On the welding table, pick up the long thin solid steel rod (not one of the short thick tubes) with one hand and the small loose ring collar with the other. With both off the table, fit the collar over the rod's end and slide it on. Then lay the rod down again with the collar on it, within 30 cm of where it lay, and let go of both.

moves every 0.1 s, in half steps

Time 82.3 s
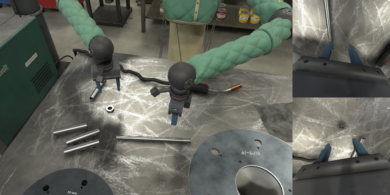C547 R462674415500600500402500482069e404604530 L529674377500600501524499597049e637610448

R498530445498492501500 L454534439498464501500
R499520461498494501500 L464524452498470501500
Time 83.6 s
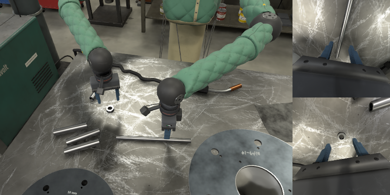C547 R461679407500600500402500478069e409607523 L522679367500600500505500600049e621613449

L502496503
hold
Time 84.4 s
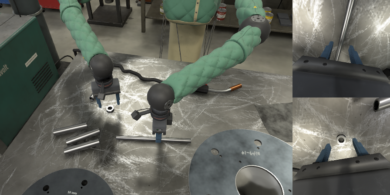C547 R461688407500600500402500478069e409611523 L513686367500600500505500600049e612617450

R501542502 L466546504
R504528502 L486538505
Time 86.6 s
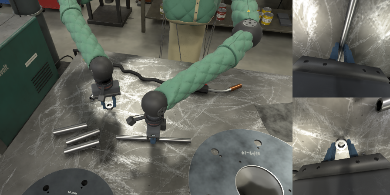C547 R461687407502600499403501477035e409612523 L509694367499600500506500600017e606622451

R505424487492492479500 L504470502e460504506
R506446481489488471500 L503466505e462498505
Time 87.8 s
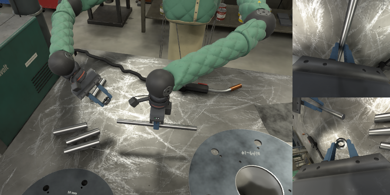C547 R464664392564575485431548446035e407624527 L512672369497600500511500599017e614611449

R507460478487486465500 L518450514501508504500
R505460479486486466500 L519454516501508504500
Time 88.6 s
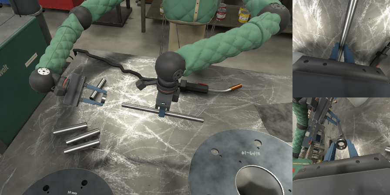C547 R465649382595531491474560424035e419637516 L517659374494600501521500598017e624605448

R526484491 L506482505501502502500
R530496498498496494500 L503486505
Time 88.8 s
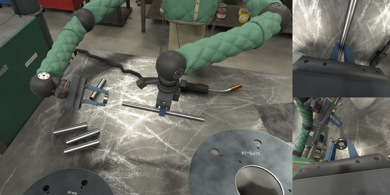C547 R468648381596526493478560423035e423638513 L517658374493600502522500598017e625604448

R521498502
hold
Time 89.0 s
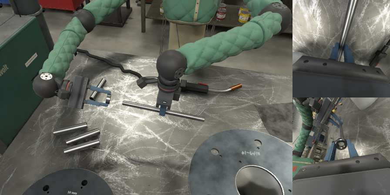C547 R469648381596526494479560423035e423639513 L517657374493600502522500598017e625604448

L502492503
hold
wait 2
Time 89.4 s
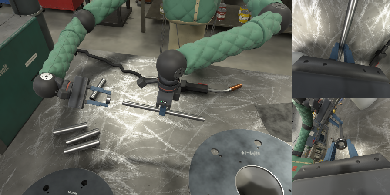C547 R469648381596526494479560423035e423639513 L517657374493600502522500598017e625604448

L505492504
R502496503
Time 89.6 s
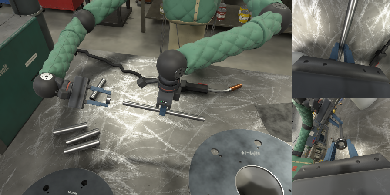C547 R469648381596526494479560423035e423639513 L518657374493600502522500598017e625604448

hold
hold
R513500501e530496474
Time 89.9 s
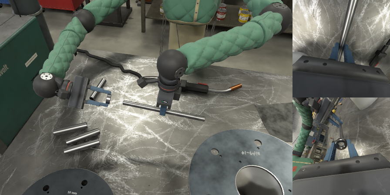C547 R469648381596526494479560423035e423639513 L518657374493600502522500598017e626604448

R523504501499500498500e530500474
R534506503
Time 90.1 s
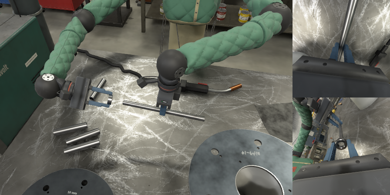C547 R471649381596525494479560423035e423639513 L517657374493600502522500598017e626604448

R537510503
R537508503
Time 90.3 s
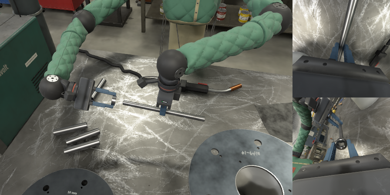C547 R475651381597525493479560423035e423640513 L518657374493600502522500598017e626604448

R532506504
R525506504
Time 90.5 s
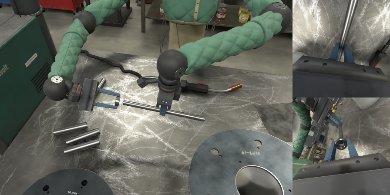C547 R478652381597525493479560423035e424642513 L518657374493600502522500598017e626604448

R519504506
R512502506
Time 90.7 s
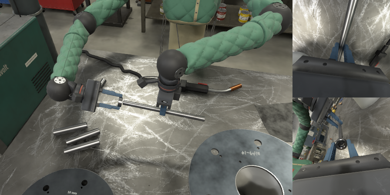C547 R480653381597525494479560423035e424643514 L518657374493600502522500598017e626604448

R509502506
R509502506499502498500
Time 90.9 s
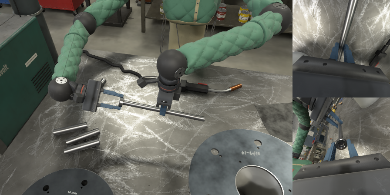C547 R480653382597525494479560423035e424643514 L518657374493600502522500598017e626604448

R511502505499504496500
R514500502497510490500
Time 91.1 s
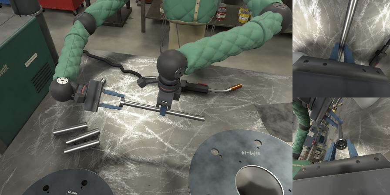C547 R481654382597524492479560423035e423645515 L518657374493600502522500598017e625604448

R514498500496512483500e526552499
R510498500495510486500e528548495
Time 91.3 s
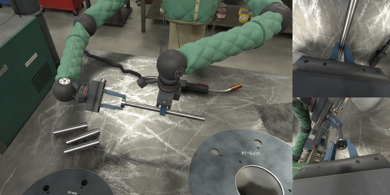C547 R482654382597520489479560423035e423649517 L518657374493600502522500598017e625604448

hold
hold
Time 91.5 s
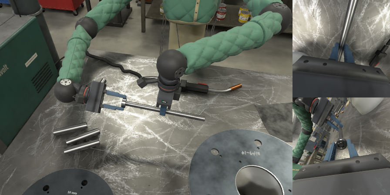C547 R483654382598515486479560423035e424652518 L518657374493600502521500598017e625604448

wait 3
R502494503
hold
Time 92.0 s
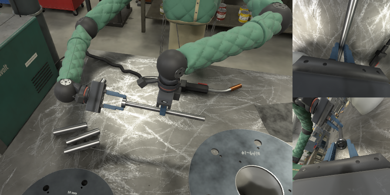C547 R483654382598516486479560423035e423652518 L518657374493600502522500598017e625604448

R503494505
hold
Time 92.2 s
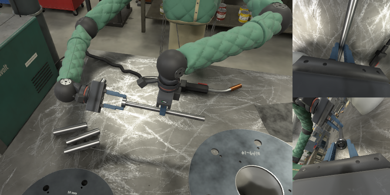C547 R483654382598516486479560423035e423652518 L518657374493600502522500598017e625604448

hold
hold
R510496500500504497500
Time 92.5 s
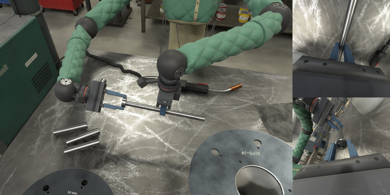C547 R483654382598515486479560423035e423652518 L518657374493600502522500598017e626604448

R518496497498506494500
R531498495497508490500
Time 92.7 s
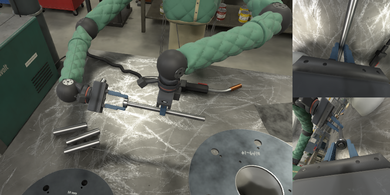C547 R485654381598513483479560423035e423653518 L518657374493600502522500598017e626604448

R541498493496510488500e539542482
R553498492e549546480
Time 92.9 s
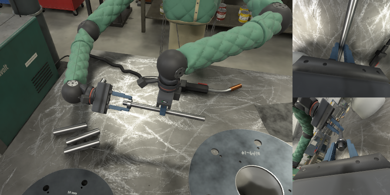C547 R489655380598509480479560423035e425657519 L518657374493600502522500598017e626604448

R556498489498504494500e551534471
R552498490
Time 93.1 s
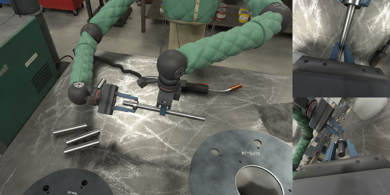C547 R495655379597507479479560423035e428661518 L518657374493600502522500598017e626604448

R540498494
R522496499
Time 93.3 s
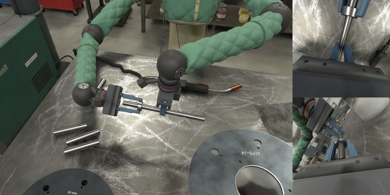C547 R498655378597507479479560423035e430662517 L518657374493600502522500598017e625604448

hold
hold
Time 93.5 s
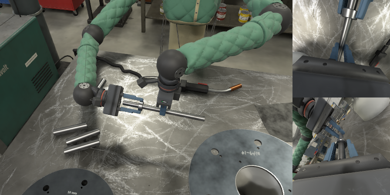C547 R498655378597507479479560423035e430662517 L517657374493600502522500598017e625604448

hold
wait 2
R504498502
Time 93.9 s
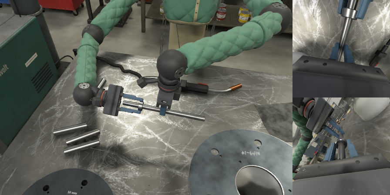C547 R498655378597507479479560423035e430662517 L518657374493600502522500598017e625604448

hold
R503496500
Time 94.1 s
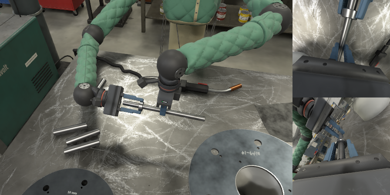C547 R499655378597507479479560423035e430662517 L518657374493600502522500598017e625604448

hold
hold
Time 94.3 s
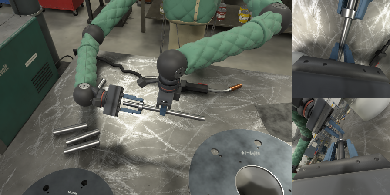C547 R499655378597507479479560423035e430662517 L518657374493600502521500598017e625604448

R504496502
R504496502500502500528
hold
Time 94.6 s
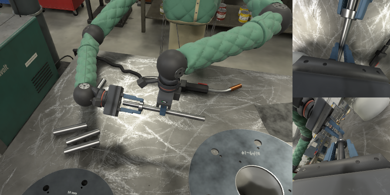C547 R499655378597507478479560423035e430662517 L518657374493600502521500598017e625604448

hold
hold
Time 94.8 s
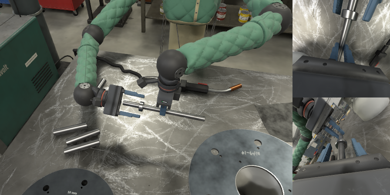C547 R499655378597507478478560423063e430663517 L518657374493600502522500598017e625604448

hold
hold
R496496505
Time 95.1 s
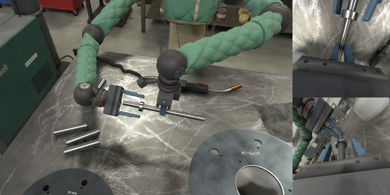C547 R499655378597507478478560423063e430663517 L518657374493600502522500598017e625604448

R483494507
R458492513
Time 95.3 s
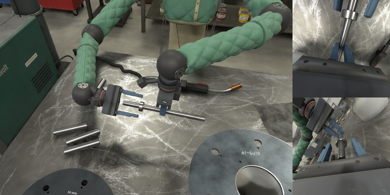C547 R496655379597507478478560423063e430663517 L518657374493600502522500598017e625604448

R430490518e493486497
R407488522e487482502
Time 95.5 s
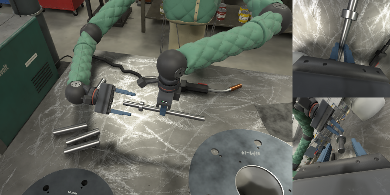C547 R488654380597507478478560423063e427662519 L518657374493600502522500598017e625604448

R395484526e484478502
R398476526e487478499 L502492503
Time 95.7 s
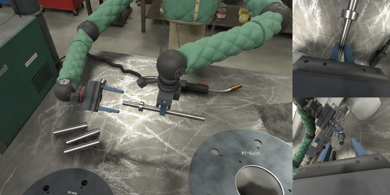C547 R477653383597506478478560423063e423660522 L517657374493600502522500598017e625604448

R409460523e489472495
R430456518e496474488
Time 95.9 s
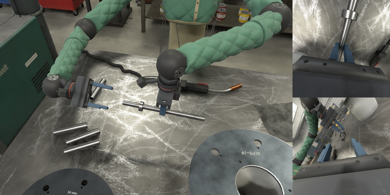C547 R467649385597507478478560423063e420657524 L517657374493600502522500598017e625604448

R453462514e503478483
R479476508 L504492502
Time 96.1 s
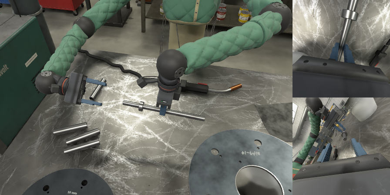C547 R463646386597507478478560423063e418655525 L518657374493600502522500598017e626604448

R492486506
hold
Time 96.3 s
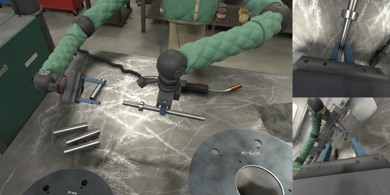C547 R462646386597507478478560423063e417655525 L518657374493600502522500598017e626604448

hold
hold
L500502500498498501500
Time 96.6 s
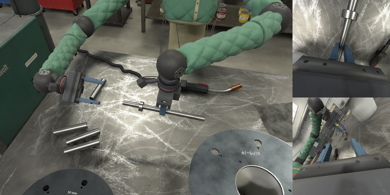C547 R462646386597507478478560423063e417655526 L517657374493600502522500598017e625604448

L495514496498496501500
L487534489500492500500
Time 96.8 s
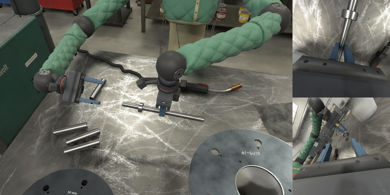C547 R462645386597507478478560423063e417655526 L517659374493600501520500598017e625605448

R501496502 L480550485500488497500
L474566481500484497500
